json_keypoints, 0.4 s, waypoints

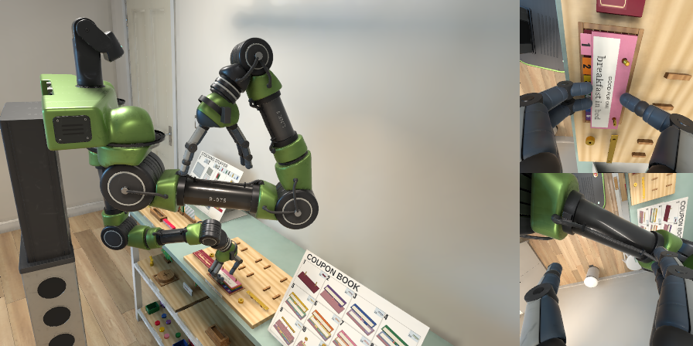R 233 -344 1450, 0 0 -100, 100 0 0, 126, tips 0 -75 146, 12 74 147, -12 74 147. L 442 8 840, 1 0 -100, 99 15 1, 34, tips 0 26 129, 12 -25 131, -12 -25 131. Base. Camera -65 -999 1707, 50 79 -35, 86 -51 6
{"right": {"points": [233.1, -343.8, 1569.6, 159.5, -343.7, 1449.9, 305.6, -343.8, 1449.3], "thumb": [0.0, -74.8, 145.6], "index": [11.5, 73.6, 146.7], "middle": [-11.5, 73.6, 146.7]}, "left": {"points": [440.3, 7.8, 959.8, 468.5, 12.2, 840.2, 415.0, 3.9, 839.5], "thumb": [0.0, 25.9, 129.4], "index": [11.5, -25.3, 130.6], "middle": [-11.5, -25.3, 130.6]}, "base": [0.0, 0.0, 0.000]}

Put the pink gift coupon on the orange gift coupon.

{"right": {"points": [233.0, -343.8, 1569.6, 159.4, -343.8, 1449.9, 305.5, -343.8, 1449.3]}, "left": {"points": [440.3, 7.9, 959.8, 467.6, 12.1, 840.1, 415.8, 4.1, 839.5], "thumb": [0.0, 26.9, 129.4], "index": [11.5, -24.3, 130.6], "middle": [-11.5, -24.3, 130.6]}, "base": [0.0, -0.1, 0.000]}
